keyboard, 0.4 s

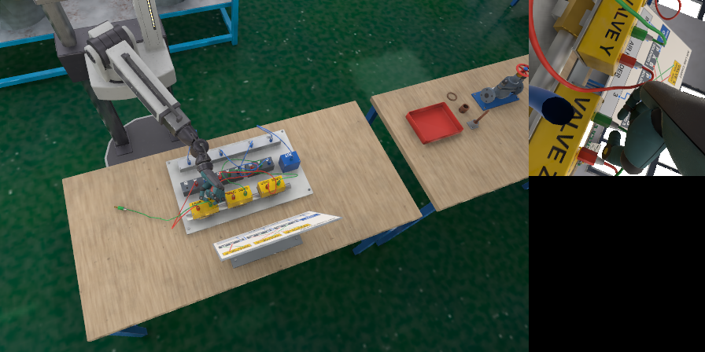R -102 1317 499, -29 35 -89, 95 -5 -32, 4, tips 17 31 104, 18 66 105, 6 35 83, -8 31 76, -18 32 67. Base. Camera 2276, 8 90 43, 100 -9 0

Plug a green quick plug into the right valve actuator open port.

> d6 r8 w19 index 1 -1 0 middle 0 1 2 ring 1 1 1 little 0 0 3
